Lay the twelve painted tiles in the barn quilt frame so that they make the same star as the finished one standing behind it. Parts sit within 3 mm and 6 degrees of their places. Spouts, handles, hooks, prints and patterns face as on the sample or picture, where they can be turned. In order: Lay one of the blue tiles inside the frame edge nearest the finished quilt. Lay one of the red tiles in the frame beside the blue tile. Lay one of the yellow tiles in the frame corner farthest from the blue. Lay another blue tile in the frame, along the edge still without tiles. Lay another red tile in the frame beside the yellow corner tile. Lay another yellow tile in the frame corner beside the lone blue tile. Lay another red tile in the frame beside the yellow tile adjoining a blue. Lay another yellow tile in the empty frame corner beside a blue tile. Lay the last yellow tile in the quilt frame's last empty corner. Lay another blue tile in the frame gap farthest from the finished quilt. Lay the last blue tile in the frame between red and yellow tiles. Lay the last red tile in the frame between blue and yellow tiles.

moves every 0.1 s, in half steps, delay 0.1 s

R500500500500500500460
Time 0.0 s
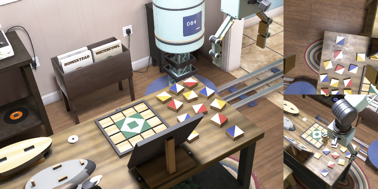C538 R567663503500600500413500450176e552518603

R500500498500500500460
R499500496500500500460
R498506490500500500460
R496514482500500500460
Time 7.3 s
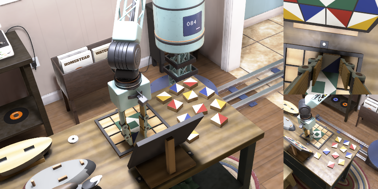C538 R474726481500600500413500451046e497567570

hold
R500502500500500500513
hold
hold
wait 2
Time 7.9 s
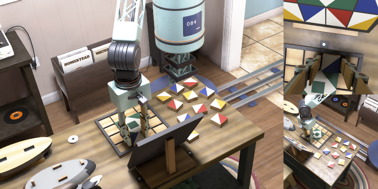C538 R474726481500600500413500451060e497567570

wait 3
R500488500
R502476502
R511464504500498500500
R522466505
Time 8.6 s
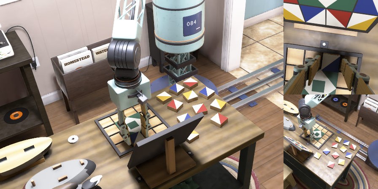C538 R475723482500600500413500451060e498564571

R543470511500494500500
R566478518500492500500
R592488524502492502500
R607492527502492502500
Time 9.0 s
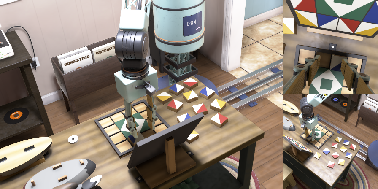C538 R485717484500600499415500447060e506556574

R611498528502490500500
R609498531502490498500
R609500531502490498500
R613500530502490498500
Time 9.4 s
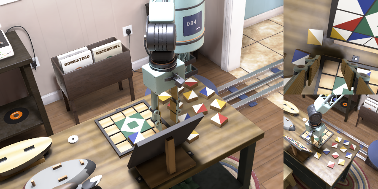C538 R508717490499600499419499441060e521550576

R613500530502490498500
R611504528502490498500
R609508529502490498500
R607512529502490498500
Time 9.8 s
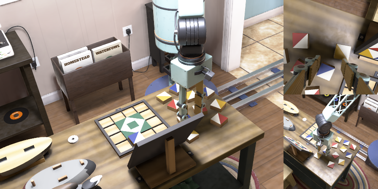C538 R532717497499600499424499435060e535545578

R596518525503492497500
R579518521503492497500
R552516513502494498500
R530512507
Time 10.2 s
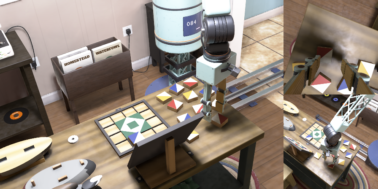C538 R550721502499600500428499431060e546546578

R515506503
R504502501
hold
R498500500
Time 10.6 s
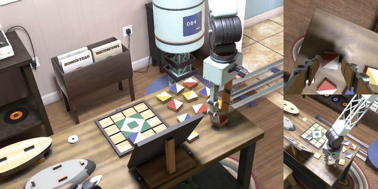C538 R553722502500600500428500430060e547547577

R500500500500498500500
R500510500
R500522500500500500500
R500528500
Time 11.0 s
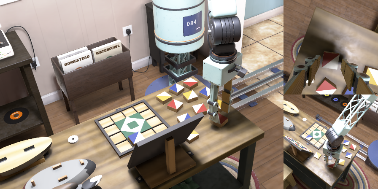C538 R553723502500600500429500430060e547548577

R500524500500500500483
R500516500
R500508500
R500502500
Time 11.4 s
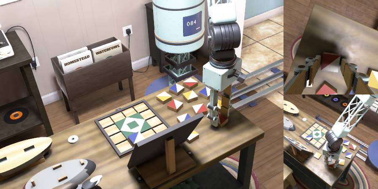C538 R553728502500600500429500430047e547550575

hold
hold
R500500500500500500494
hold
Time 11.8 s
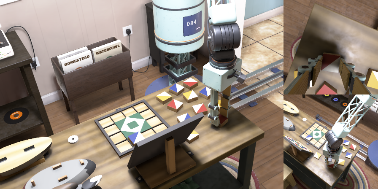C538 R553728502500600500429500430046e547550575

hold
R500484500
R500466500
R496450499500496500500
R489450498500490500500
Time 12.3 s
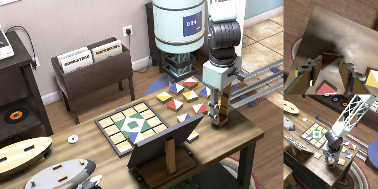C538 R553723502500600500429500430046e547546578

R476456495502480500500
R463468492502472500500
R446484490502466500500
R435490486500462500500
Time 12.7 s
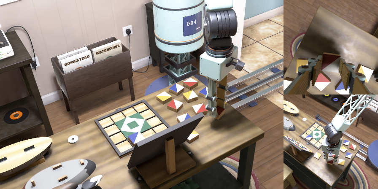C538 R547715501500600500441500419046e542543580

R425496484500462500500
R420500483500462500500
R418500484498462502500
R418498482498462502500
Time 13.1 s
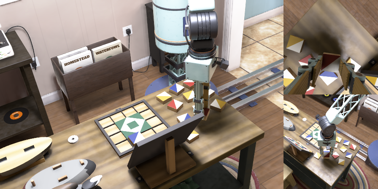C538 R532714498501600501466501406046e531544579

R418500482498462502500
R418502484498462502500
R418502484498462502500
R418500484498462502500
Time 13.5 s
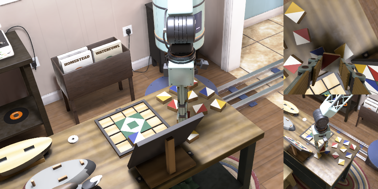C538 R515714494500600501494501400046e521547577

R418502482498462502500
R418502484500464502500
R425508484498462502500
R433514486498462502500
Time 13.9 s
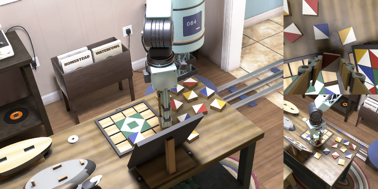C538 R497714491500600501522501402046e511551576

R448516489498464502500
R459518491498468502500
R474516494498478502500
R485512497498486500500
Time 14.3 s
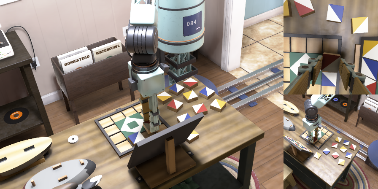C538 R487718488500600500546500411046e505556574

R494504499
hold
R500500500500500502500
hold
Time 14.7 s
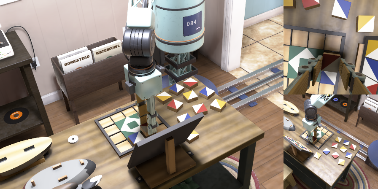C538 R486719488500600500549500413046e505556574

hold
R500510500
R498522500500500498500
R498530500
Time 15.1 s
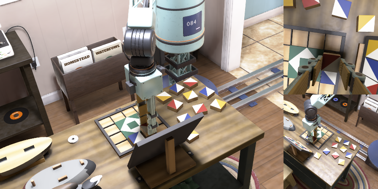C538 R486720488499600500549500413046e505557573

R498526500
R500518500
R500512500
hold
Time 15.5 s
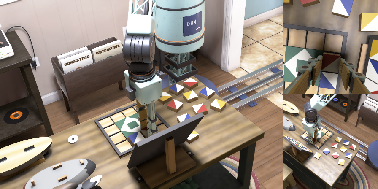C538 R485725488500600500549500413046e504560572

R500502500
hold
hold
R500502500500500500513
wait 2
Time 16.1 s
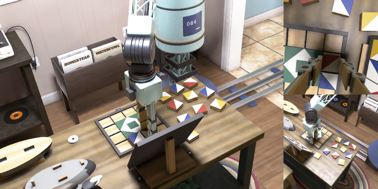C538 R485726488500600500549500413053e504560572

hold
hold
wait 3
R500488500
R502476502
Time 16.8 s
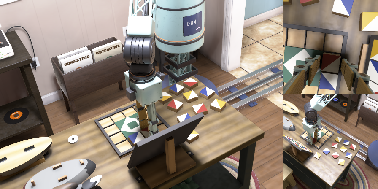C538 R485725488500600500549500413060e504560572

R510466510500498500500
R523468521
R543472535500496500500
R564478545500494500500
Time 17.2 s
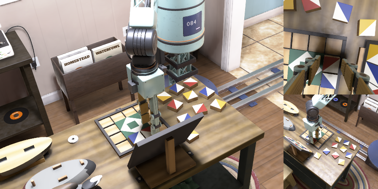C538 R490719492500600499551499414060e507552576

R585488540502492500500
R594498524502492500500
R597506494504494499500
R591512467504494499500
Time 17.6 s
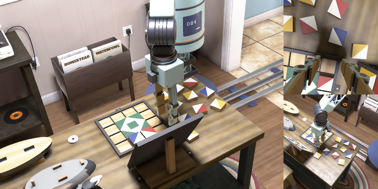C538 R509717497499600499555499417060e519546578

R578518446502492500500
R562520441502492498500
R542516450
R525512464498498498500
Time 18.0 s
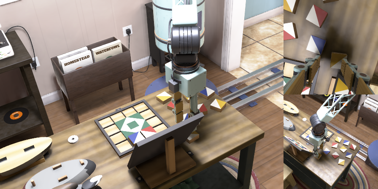C538 R522721486499600501559502419060e527556571

R511506483
R503502493
hold
hold
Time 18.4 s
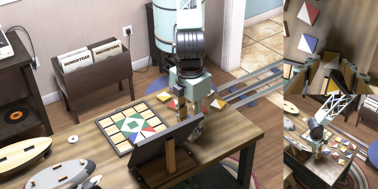C538 R523722484499600500559501419060e528557570

R500510500500500498500
R500522500
R500530500
R500526500500500500483
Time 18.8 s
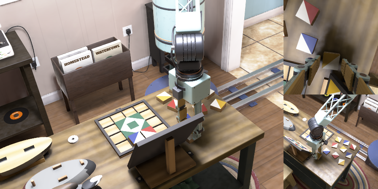C538 R523726484500600500559500419060e528559569

R500514500
R500506500
hold
hold
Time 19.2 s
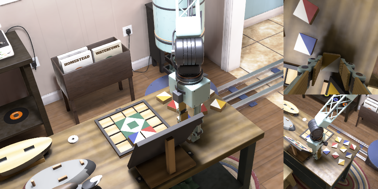C538 R523728484500600500559500419047e528561569

hold
R500502500500500500494
hold
hold
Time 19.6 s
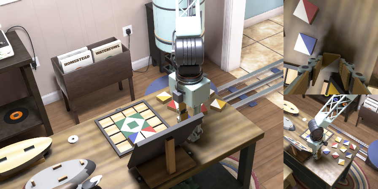C538 R523728484500600500559500419046e528561568

R500484500
R500466500
R497448503
R490448510
R478458521502502500500
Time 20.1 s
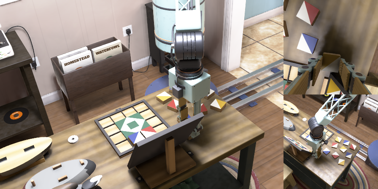C538 R523720484500600500559500419046e527554572

R466468532502504500500
R451484546502504500500
R439490559502504500500
R431496567502504500500
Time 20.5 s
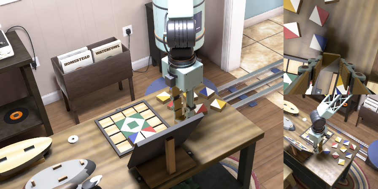C538 R515714492500600500557500418046e521546578

R428498570502504502500
R427500574502504502500
R426500572502506502500
R424500573
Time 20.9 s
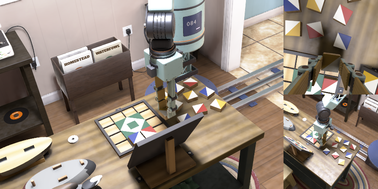C538 R500714507500600499555499416046e511539585

R426504572504504501500
R431508567504504501500
R438512559502506502500
R451516548
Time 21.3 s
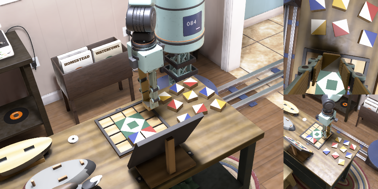C538 R485715522501600499552499415046e501535590

R463516537503504503500
R476516522
R487512513
R495506505
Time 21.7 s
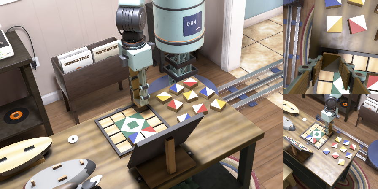C538 R477719529500600500550500413046e497536591

R498502502
hold
hold
R500512500
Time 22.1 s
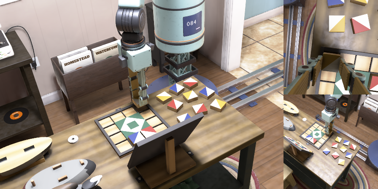C538 R477719529499600500550501413046e497536591

R500522500
R500528500500502498500
R500524502
R500518500
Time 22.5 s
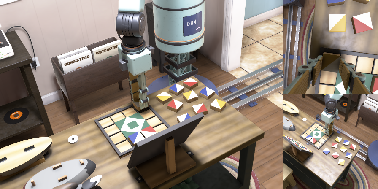C538 R477724529500600501549500413046e496539588

R500514500
hold
hold
R500502500500500500513
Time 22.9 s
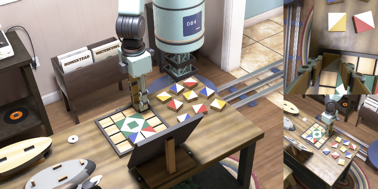C538 R477726529500600500549500413046e496540587

hold
hold
hold
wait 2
R500488500
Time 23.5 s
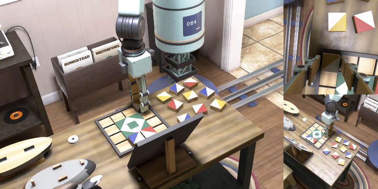C538 R477726529500600500549500413060e496540587

R502476500
R509466502500498500500
R520468506
R539472510500496500500
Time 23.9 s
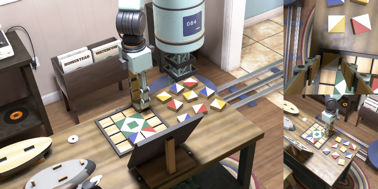C538 R479720530500600500550500413060e498536590

R560480513500492500500
R580488519500490500500
R593494522502490500500
R597498523502492500500
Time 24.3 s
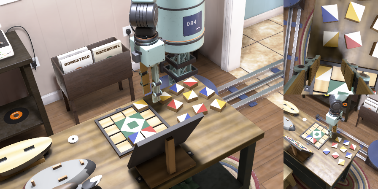C538 R495717533500600500555500417060e508531592

R599498523502492500500
R597498523500490498500
R599500523502490498500
R597502523502490498500
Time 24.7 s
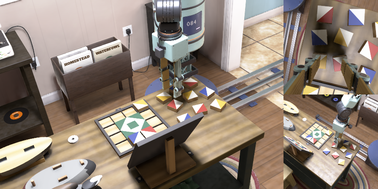C538 R518717539499600500561500421060e522527593

R599504523502490498500
R597508523502492498500
R595512522502492498500
R584518520501492496500
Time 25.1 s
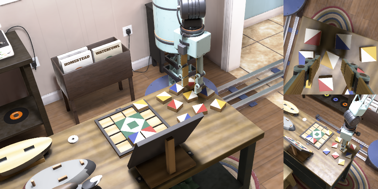C538 R536718543498600500565501424060e537527593

R568518518501492496500
R545516510501494496500
R528512506502496498500
R511506504
